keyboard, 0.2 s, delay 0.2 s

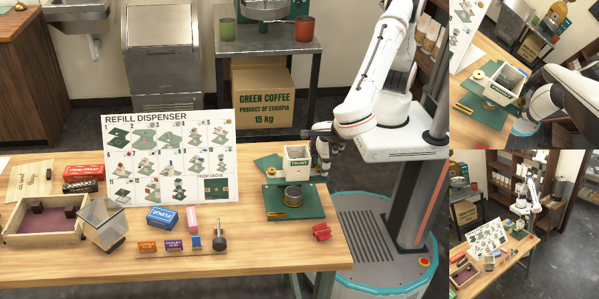R 262 787 941, -1 100 -1, -5 1 100, 16, tips 14 40 178, 29 91 179, 9 63 107, -13 58 96, -30 56 85. Base. Camera 940, -2 61 80, 100 3 0

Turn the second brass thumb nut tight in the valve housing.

> x16 thumb 6 7 -1 index -5 -7 -2
